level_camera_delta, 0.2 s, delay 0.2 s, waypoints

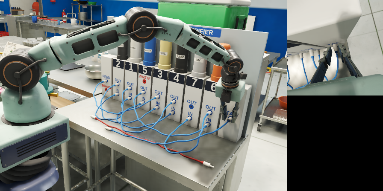R 381 438 937, 25 91 34, 81 0 -58, 27. Base. Camera 563, 2 36 93, 100 -5 0

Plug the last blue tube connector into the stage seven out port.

R466456485500500499496 B500500501
